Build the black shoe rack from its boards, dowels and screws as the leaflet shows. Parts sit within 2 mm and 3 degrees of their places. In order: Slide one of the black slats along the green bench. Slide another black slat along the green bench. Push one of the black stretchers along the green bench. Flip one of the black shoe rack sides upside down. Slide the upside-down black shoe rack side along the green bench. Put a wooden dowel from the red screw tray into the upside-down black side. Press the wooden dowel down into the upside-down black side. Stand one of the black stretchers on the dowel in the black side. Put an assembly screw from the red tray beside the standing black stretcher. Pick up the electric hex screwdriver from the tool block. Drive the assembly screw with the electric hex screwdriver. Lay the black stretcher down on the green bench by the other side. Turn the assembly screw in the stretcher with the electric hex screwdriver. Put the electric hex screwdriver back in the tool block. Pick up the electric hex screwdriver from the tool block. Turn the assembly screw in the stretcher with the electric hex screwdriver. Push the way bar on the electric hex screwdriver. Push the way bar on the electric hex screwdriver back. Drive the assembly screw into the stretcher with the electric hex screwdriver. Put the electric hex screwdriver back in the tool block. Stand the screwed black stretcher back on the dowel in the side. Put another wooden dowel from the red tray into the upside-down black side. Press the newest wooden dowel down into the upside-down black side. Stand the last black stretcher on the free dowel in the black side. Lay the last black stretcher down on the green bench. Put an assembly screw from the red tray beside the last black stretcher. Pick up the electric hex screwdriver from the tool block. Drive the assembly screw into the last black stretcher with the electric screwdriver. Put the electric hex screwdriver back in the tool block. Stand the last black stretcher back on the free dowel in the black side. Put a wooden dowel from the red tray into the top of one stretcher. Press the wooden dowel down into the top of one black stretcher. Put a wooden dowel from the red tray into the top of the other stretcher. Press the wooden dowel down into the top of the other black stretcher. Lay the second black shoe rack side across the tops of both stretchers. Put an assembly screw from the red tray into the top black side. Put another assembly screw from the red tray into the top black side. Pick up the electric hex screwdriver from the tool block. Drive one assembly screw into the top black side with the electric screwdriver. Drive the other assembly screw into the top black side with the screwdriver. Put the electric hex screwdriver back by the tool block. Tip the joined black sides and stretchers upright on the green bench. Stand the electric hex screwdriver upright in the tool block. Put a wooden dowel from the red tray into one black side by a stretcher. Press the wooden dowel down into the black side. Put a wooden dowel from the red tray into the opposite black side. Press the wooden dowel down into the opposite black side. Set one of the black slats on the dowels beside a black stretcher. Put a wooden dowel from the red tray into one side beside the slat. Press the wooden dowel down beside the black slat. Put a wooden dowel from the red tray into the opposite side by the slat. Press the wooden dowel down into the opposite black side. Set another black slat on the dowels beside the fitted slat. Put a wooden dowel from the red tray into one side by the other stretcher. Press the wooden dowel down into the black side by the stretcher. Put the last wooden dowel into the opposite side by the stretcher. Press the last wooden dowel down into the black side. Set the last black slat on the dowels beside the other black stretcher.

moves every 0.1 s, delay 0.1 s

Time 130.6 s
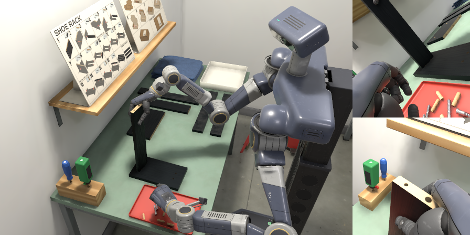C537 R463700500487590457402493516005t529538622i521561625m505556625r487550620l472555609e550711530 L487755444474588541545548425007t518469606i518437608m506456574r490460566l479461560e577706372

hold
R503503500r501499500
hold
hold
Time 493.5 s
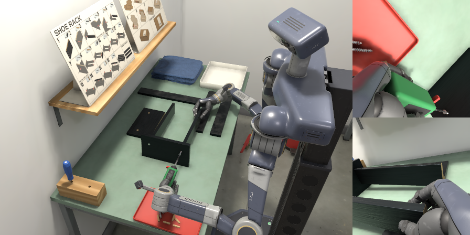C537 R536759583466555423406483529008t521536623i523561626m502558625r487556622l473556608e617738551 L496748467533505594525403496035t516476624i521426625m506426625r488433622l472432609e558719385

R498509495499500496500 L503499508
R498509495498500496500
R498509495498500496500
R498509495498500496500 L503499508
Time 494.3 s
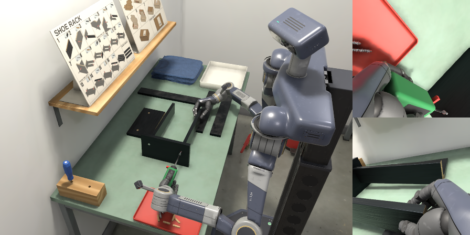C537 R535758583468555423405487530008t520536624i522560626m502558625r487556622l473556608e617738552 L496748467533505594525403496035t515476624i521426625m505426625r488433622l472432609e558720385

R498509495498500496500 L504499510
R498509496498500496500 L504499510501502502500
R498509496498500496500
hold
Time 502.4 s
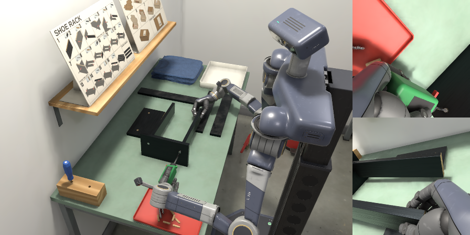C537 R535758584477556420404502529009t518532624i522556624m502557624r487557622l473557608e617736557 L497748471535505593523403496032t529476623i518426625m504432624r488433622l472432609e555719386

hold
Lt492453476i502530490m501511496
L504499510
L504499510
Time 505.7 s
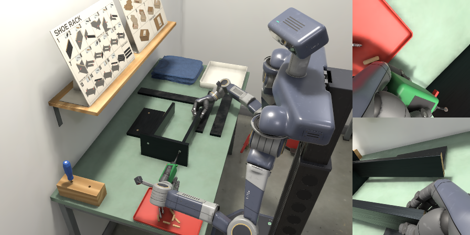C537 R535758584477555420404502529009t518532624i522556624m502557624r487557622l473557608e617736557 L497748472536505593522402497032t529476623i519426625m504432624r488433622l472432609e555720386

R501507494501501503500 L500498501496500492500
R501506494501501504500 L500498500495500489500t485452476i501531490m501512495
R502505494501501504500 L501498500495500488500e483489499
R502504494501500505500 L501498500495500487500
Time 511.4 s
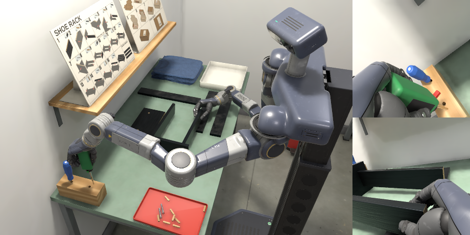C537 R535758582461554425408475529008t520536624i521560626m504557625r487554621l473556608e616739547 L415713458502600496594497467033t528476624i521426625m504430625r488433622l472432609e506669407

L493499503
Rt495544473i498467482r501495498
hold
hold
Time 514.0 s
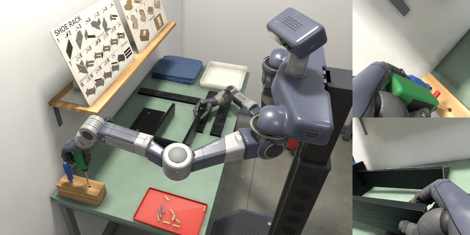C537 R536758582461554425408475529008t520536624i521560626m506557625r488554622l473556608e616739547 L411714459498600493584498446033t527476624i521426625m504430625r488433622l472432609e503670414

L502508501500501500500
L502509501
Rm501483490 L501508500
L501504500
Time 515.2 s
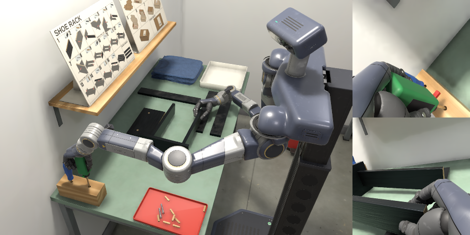C537 R535758582461554425408475529008t519536624i522560626m506557625r488554622l473556608e616739547 L411722459499600493583497444033t527476624i521426625m504430625r488433622l472432609e504674415

L502518500
L501514500
Rt496544474m500482490 L502508501
L502504501
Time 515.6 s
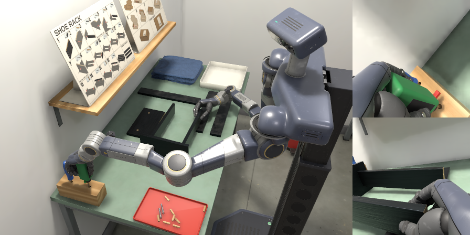C537 R535758582461554425408475529008t519535624i522560626m505557625r488554622l473556608e616739547 L411731459498600493582498443033t527476624i521426625m504430625r488433622l472432609e504679416

hold
Rm498480488
hold
hold
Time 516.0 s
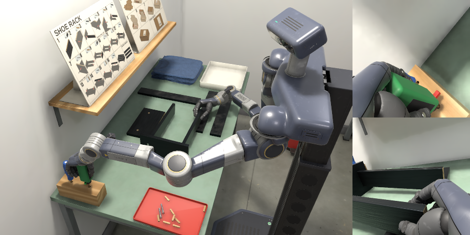C537 R535758582461554425408475530008t520535624i522560626m507557625r488554622l473556608e616739547 L411732459498600493582498443033t527476624i521426625m504430625r488433622l472432609e504680416

Rm500481489
L502499501t499463486i499525493m500511496
Lt500487497i499509499m500504499
Rm501483490 Lt500501500i500499500m500499500r500499500l500499500
Lt501502500i501498500m500498500r500497500l500497500
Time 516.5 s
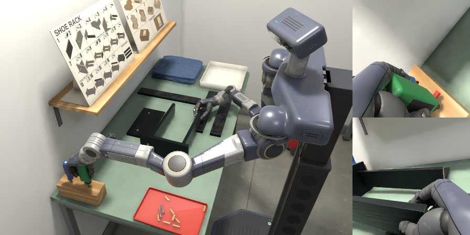C537 R535758582461554425408475529008t519535624i522560626m503557625r488554622l473556608e616739547 L411733459498600493582498443035t527477624i520426626m504430625r488433622l472432609e504680416

Rm500482489r501496499 Lt501502500i501497500m500497500r500496500l500496500
Rt496544473i497469483m497479487 Lt501503499i500496500m500496500r500495500l500495500
Lt494513499i500488499m500488500r500486500l500487500
Rm500481489r500495498 Lt491516500i500484500m500485500r500485500l500483500
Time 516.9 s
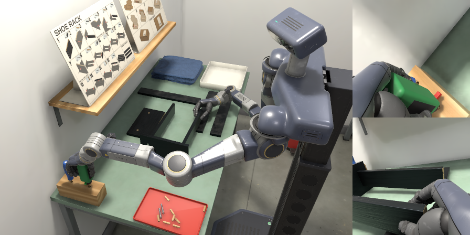C537 R535758582461554425408475529008t520535624i522560626m506557625r488554622l473556608e616739547 L411732459498600493582498443041t528481624i521422626m504426625r488429622l472428609e504680416

Rt497544474m501483491 L501500500t490512501i500490500m500490500r500486500l501486499
Ri498468482m502484491 Lt493504501i500499500l501494499
Li500504500m500499500
Rm498480488r501494498 Lt498499500
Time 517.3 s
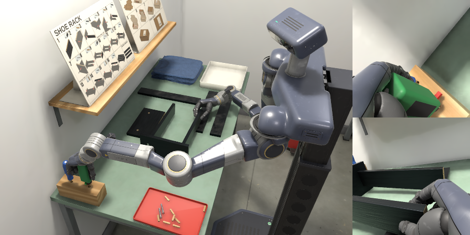C537 R536758582461554426408475529008t520535624i521560626m508557625r487554622l473556608e616739547 L411732459498600493582498443069t517495624i521409626m504413625r487413622l473412610e504680416

Ll499497499
Rm500481489
Rm502485491r501495498 L502498500
Ri498468482m503486492r501496498 L502494501e499494500
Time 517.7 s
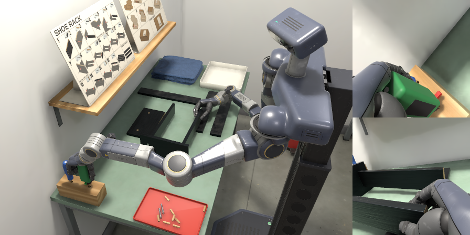C537 R535758582461554426408474529008t519535624i521560626m502556625r488554622l473556608e616739547 L411732459498600493582498443067t516494624i521412626m504413625r487412622l473414610e504680416

L502488501
Rm501483491r501495498 L502478502
L502469502
L502462502
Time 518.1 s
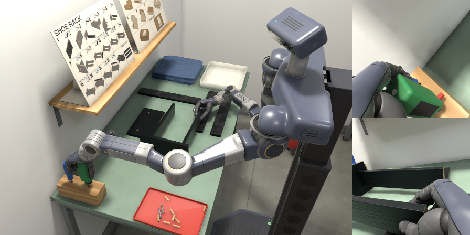C537 R536758582461554426408474529008t519535624i521560626m505557625r488554622l473556608e616739547 L411727459498600493582498443067t516494624i521412626m504413625r487412622l473414610e504677415

L502461503
L502469503
L502480502
L502490501
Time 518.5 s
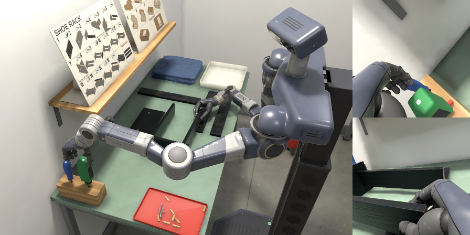C537 R536758582461554426408474529008t519535624i521560626m504557625r488554623l473556608e616739547 L412712460498600493582498443067t516494624i521412626m504413625r487412622l473414610e503670415

hold
hold
hold
R501497500t495538479i498473486m501486492r500495498l499501501 L505499499
R501492499499500500500t493532485i498477490m501488494r500496498 L509499498e501497491
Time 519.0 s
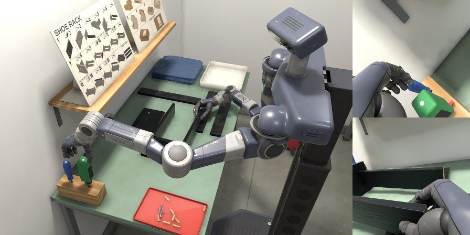C537 R536758582461554426408474529008t519535624i521560626m504557625r488554622l473556608e616739547 L412710460498600493582498443067t516494624i521412626m504413625r487412622l473414610e503669415

R500482497498500501500t491525490i499481492m500490495r500497499 L515499495e504499483
R499473494497499501500t491521492i497485494m500492496r500498499 L521499492
R499466491497498501500t492522492i493489496m500495498r500501501l500499500 L527500489
R497463489496498501500t495520493m501496498 L530501489
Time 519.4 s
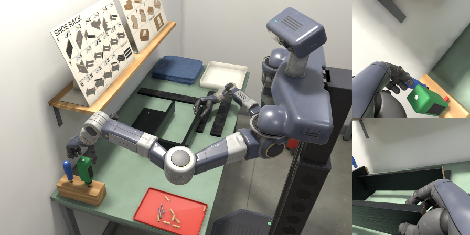C537 R535752581462553424408476530010t517533625i524560626m503556624r488553622l472557609e616739547 L417710459498600493582498443067t516494624i521412626m504413625r487412622l473414610e506669407

R496462488495498500500t497518494 L531503489
R496463487495498500500t499517494i499487495r500499499e502499507 L530506490500499499500e515504474
R495464485495498500500t500516495m501495498e502499506 L529509490e516504476
R494465483495498500500m501496498e501499506 L529511491501499499500e516508478
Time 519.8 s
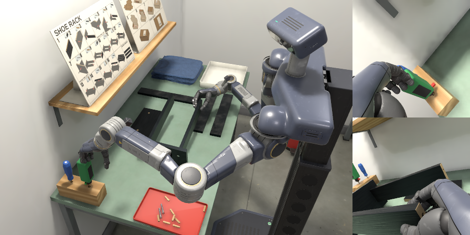C537 R533736575465548420407478528011t514533625i522560626m503557625r488555623l472556609e616739548 L430712454498600493583498444067t516494624i521412626m504413625r487412622l473414610e513672394

R494465481495499500500t501516495i498488496m501496499 L529512491502498499500e517512480
R494467480495499499500i498489496 L529513490e518512481
R493468479495498499500t502516495 L529513490501499500500e518509482
R492469477495498499500t503516495 L528513491501499500500e519509483
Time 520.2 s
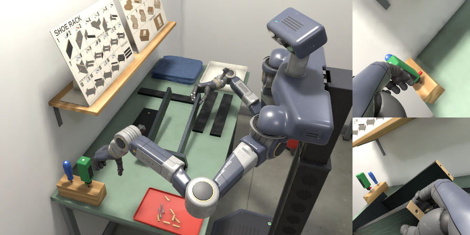C537 R530721567467543416406482528011t514532625i521560626m504557625r487554622l472556609e616738550 L443717450499600495584498446067t516494624i521412626m504413625r487412622l473414610e521676384

R492471476494499499500t504516495 L528513491501498499500e519511485
R491473475494499499500 L529513491501498499500e520511486
R491474473494499499500t504516495 L529513491501499499500e521510486
R491475472495499499500 L528513491501499500500e522510487
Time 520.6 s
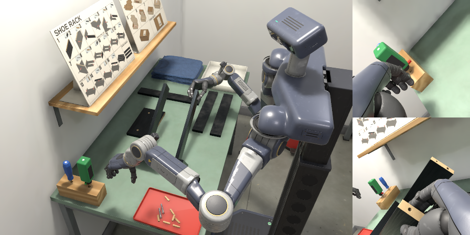C537 R526708556470538412405486527011t514532625i521559625m504557625r487555622l472556609e615738553 L455723446499600496585499448067t516494624i521412626m504413625r487412622l473414610e530680376

R490477471495500499500 L528513491501498500500e523511488
R489479470494500499500 L529513491501498499500e524511489
R489481470494499499500t505516495 L528513491501499499500e524510490
R490483471495499499500 L526512492501499500500
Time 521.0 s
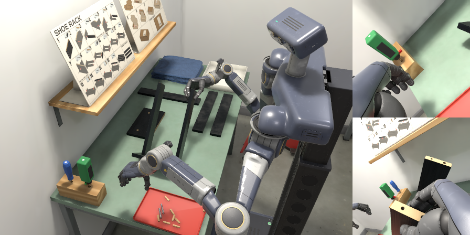C537 R521698542472532409404490526011t515532625i521558625m504557625r487555622l472556609e613737556 L467729442499600498587500450067t516494624i521412626m504413625r487412622l473414610e541685370

R492487476496500499500 L522510494501499500500
R495490483497500499500 L517507495
R498495492498500499500 L509503497
hold
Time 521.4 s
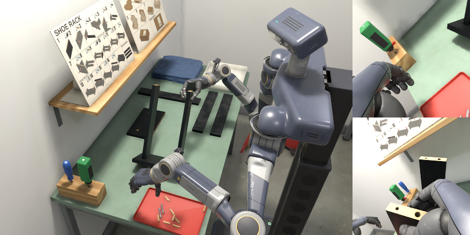C537 R517692531474527407404493526011t516531625i521558625m504557625r487556623l472556609e610736559 L476734439499600500587501451067t516494624i521412626m504413625r487412622l473414610e551689367

R501499501499501500500
L501499501
hold
Rt505519494
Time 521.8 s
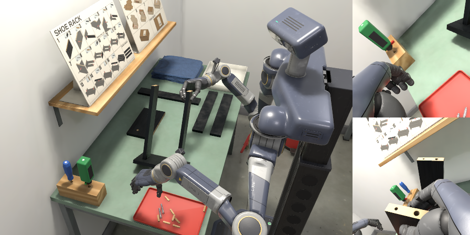C537 R516691531473526407404494526011t516531625i521558625m504557625r487556623l472556609e609736558 L477734439500600500587500451067t516494624i521412626m504413625r487412622l473414610e551690367

R501499498501500499500t506520494
R500498494502500499500t506520493
R497496487504500498500
R495494480507499497500
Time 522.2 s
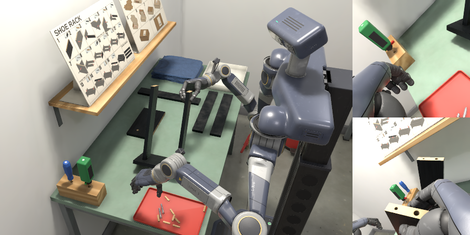C537 R516691529473529408404494526011t517531625i521558625m504557625r487556623l472556609e609736560 L477734439500600500587500451067t516494624i521412626m504413625r487412622l473414610e551689367

R493494474509499496500
R492495470510500496500
R491496468510500495500
R490498468510500495500e461474525
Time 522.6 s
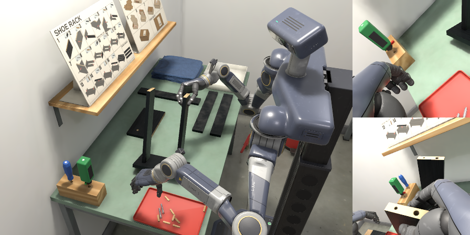C537 R512689517476543413403496524011t517532625i521558625m504557625r487556623l472556609e600730570 L477734439500600500587500451067t516494624i521412626m504413625r487412622l473414610e551689367

R490499468511499495500
R490500469511499495500
R490500469511500496500
R490501470511500496500
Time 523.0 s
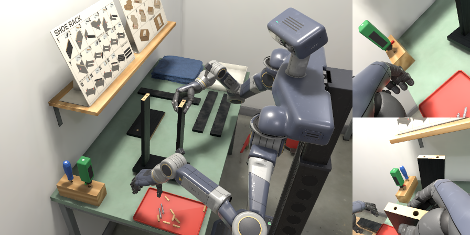C537 R507689503481559421402498522011t518531625i521557625m504557625r487556623l472556609e581718579 L477734439500600500587500451067t516494624i521412626m504413625r487412622l473414610e551690367

R491501475509499496500
R494501481506499497500
R497500488504500498500e483486496
R500499494502500499500
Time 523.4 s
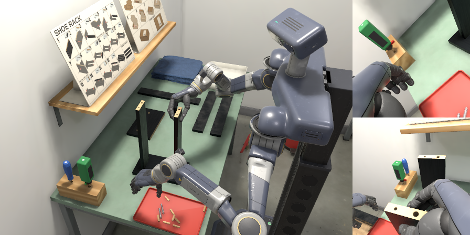C537 R504690492485569429402500521011t517531625i521557625m504557625r487556623l472556609e565708576 L476734438500600500587500451067t516494624i521412626m504413625r487412622l473414610e551690367

R501499498
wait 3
Rt502510498i500496499m500498499r500498499
Rt499500500i500499500m500500501r500501500
Rt500499500i500502500m500502500r500502500l500502500
Rt500498500i500503500m500503500r500503500l500503500
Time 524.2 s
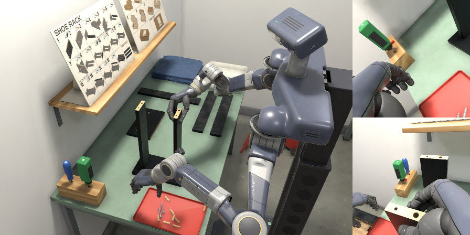C537 R503690491486570430402500521013t517530625i521558625m504557626r487556623l472556609e563706576 L477734439500600500587500451067t516494624i521412626m504413625r487412622l473414610e551689367

Rt501497500i500504500m500504500r500504500l500505500
Rt500493499i500508500m500509500r500510499l500509500
Rt499487499i500516500m500516500r501514499l500518500
Rt498487499i500516500m500517500r500518499l499516501
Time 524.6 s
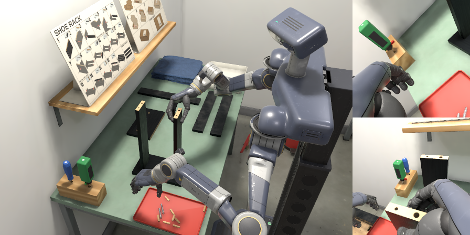C537 R503690491486570430402501521025t518525625i521565625m504564625r487564622l472564609e563706576 L477734438500600500587500451067t516494624i521412626m504413625r487412622l473414610e551689367

Rt498491500i500512500l500515500
Rt499497500r500508500
hold
hold
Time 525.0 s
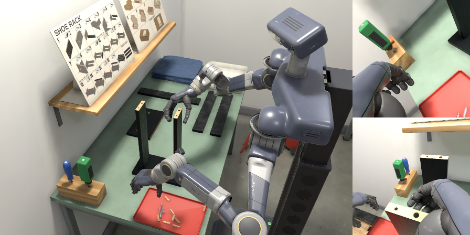C537 R503690491486570430402501521050t516514625i521579625m504579626r488580622l472582609e563706576 L477734439500600500587500451067t516494624i521412626m504413625r487412622l473414610e551689367

hold
Rt499500500
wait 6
R502497503
R503494506
R504488512
R505481520
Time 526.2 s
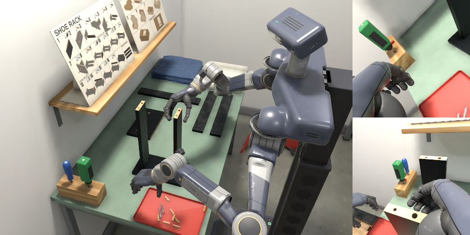C537 R504689492486570430402501521050t515514625i521579625m504579626r488580622l472582609e563705577 L477734438500600500587500451067t516494624i521412626m504413625r487412622l473414610e551689367

R507478529502501499500
R510481536504501499500e508484519
R513487542506502499500e515487522
R514493546507504498500e519491521
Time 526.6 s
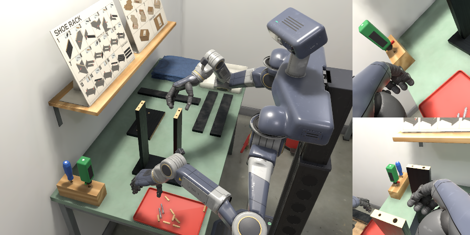C537 R506681504486572433402501522050t515514625i521579625m504579626r488580622l472582609e565700583 L477734438500600500587500451067t516494624i521412626m504413625r487412622l473414610e551689367

R515497547509504497500e520492520
R515499547510504497500e522493519
R513499544509504498500e522494517
R512499539508503498500e520495514
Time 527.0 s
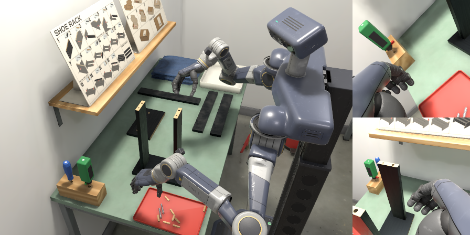C537 R512680525484581443404501528050t515514625i521579625m504579626r488580622l472582609e574697592 L477734439500600500587500451067t516494624i521412626m504413625r487412622l473414610e551689367

R510499531506503498500
R507499521504502499500
R504499512503501499500
hold
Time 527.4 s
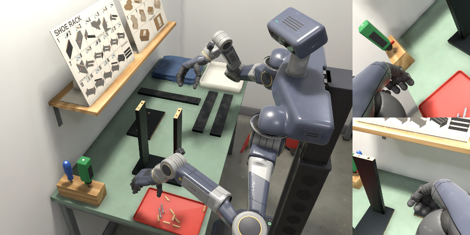C537 R516679539484586451405500532050t515514625i521579625m504579626r488580622l472582609e581695596 L477734439500600500587500451067t516494624i521412626m504413625r487412622l473414610e551689367

R501500501
hold
hold
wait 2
R501499499
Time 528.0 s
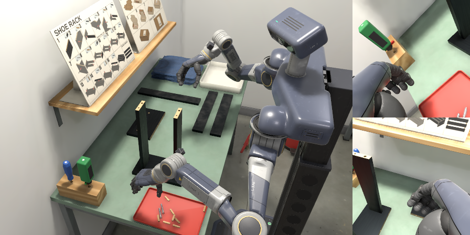C537 R516680541485587453405501532050t515514625i521579625m504579626r488580622l472582609e581695597 L477734439500600500587500451067t516494624i521412626m504413625r487412622l473414610e551689367

hold
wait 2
Lm500501500
Lt499504500i498495500m500511498r500507499l500498499
Lt499511500i496488500m500533481r501528489l502516501
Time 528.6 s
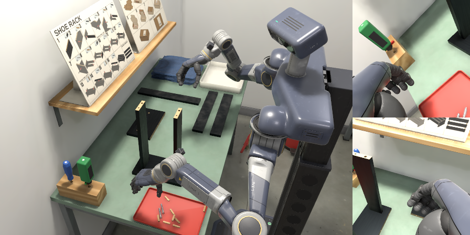C537 R516680540485587453405501532050t515514625i521579625m504579626r488580622l472582609e581694597 L477734439500600500587500451067t516494624i521412626m504413625r487412622l473414610e551689367

Lt500515499i495484498m501539463r502545466l506541487
Lt500514499i496488498m502530458r502538450l506546462
Lr501517460l502528451
Lr501504480l499504464
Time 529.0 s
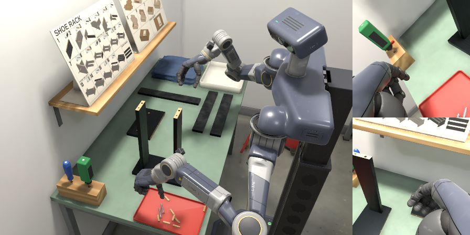C537 R516680540485587453405501532050t515514625i521579625m504579626r488580622l472582609e581694597 L477734439500600500587500451071t515511623i516395624m506455585r489460580l479463586e551689367

Lm500501494r501500496
Lm500499495r500500498
L502502499501498499500t500492502i500508502r500500497l501500497
L503508497503494499500t500489502i500511502r500500497l501500498
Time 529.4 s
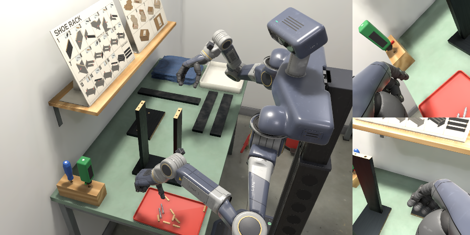C537 R516680540485587453405501532050t515514625i521579625m504579626r488580622l472582609e581694597 L477734439500600500587500451072t515512623i515395624m506457575r490460569l478461562e551689367

L505514495505491499500t500486501i500512501
L507519494507488499500t500489498i500511495
L508523493509485499500t500491493i500510490e524524505
L508524493509484499500t500490487i500513483e526525506
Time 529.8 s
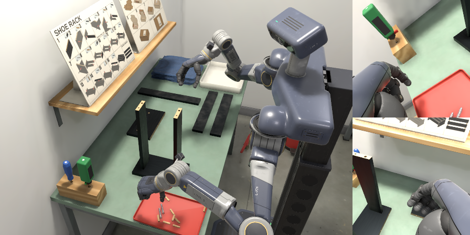C537 R516680540485587453405501532050t515514625i521579625m504579626r488580622l472582609e581694597 L479741437501600509594502466047t515496624i515412623m506456574r490460567l479461560e557696368

L508524493509484499500t501490484i501511486e527525509
L508525493509484499500t501489488i501510492
L508525492509484499500t501488493i501510498
L508525493509484498500t501490498i502512500e524516510
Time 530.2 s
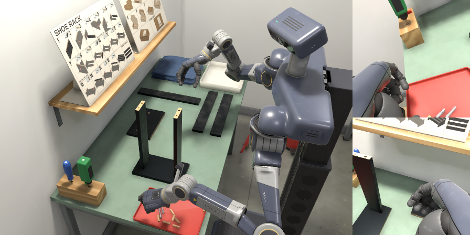C537 R516679540485587453405501532050t515514625i521579625m504579626r488580622l472582609e581694597 L482753434499597523599503490027t516483608i516426608m506456574r490460567l479461560e570707371

L508524493508485498500t501490499i501507500e516503502
L507521493507487499500t501493500i501505500e509493495
L505516494506490499500i500503500e503488491
L504511496504493499500t500501500i500502499e499489493
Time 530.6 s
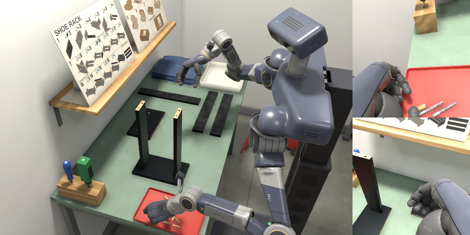C537 R516680540485587453405501532050t515514625i521579625m504579626r488580622l472582609e581695597 L484763431495594534599501512010t517471606i518436608m506456574r490460567l479461560e578710373

L503506498502496500500t500497497i501510496m500500498r500500498l500500498e498493496
L502502500t500498500i500501500m500501500r500500499l501500500
Lt500493498i501507498m500500499r500500498l500500499
L501499500500500500500t500500501i499496502m500500501r500500501l500500501
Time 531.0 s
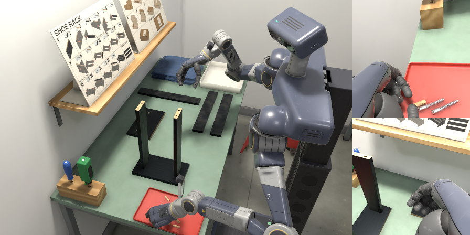C537 R516680540485587453405501532050t515514625i521579625m504579626r488580622l472582609e581695597 L485765431494593537599500517005t518469605i518441606m506457573r490460565l479461559e578706371

Lt500501501
hold
Lm500500501
L500499500
hold
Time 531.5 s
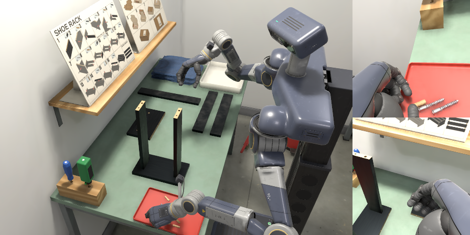C537 R516680540485587453405501532050t515514625i521579625m504579626r488580622l472582609e581694597 L485765431494593537599500517006t518468606i518438608m506457574r490460566l479461560e578706371

hold
L501500500
hold
L501500500
L501503500e497499499
L501506500e496497498
